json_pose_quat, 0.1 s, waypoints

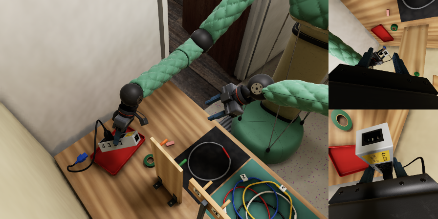R 1042 -377 222, 54 2 -84, 79 35 51, 50. L 769 -128 343, 43 -58 -69, 71 69 -13, 56. Camera 1287 131 1170, -41 -40 -82, -65 76 -4
{"right": {"position": [1.042, -0.377, 0.222], "rotation": [0.227, 0.546, 0.789, 0.167], "gripper": 0.050}, "left": {"position": [0.769, -0.128, 0.343], "rotation": [0.334, 0.335, 0.856, -0.209], "gripper": 0.056}}

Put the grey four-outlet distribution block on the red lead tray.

{"right": {"position": [1.090, -0.392, 0.192], "rotation": [0.275, 0.467, 0.831, 0.123], "gripper": 0.040}, "left": {"position": [0.766, -0.126, 0.346], "rotation": [0.332, 0.334, 0.857, -0.211]}}
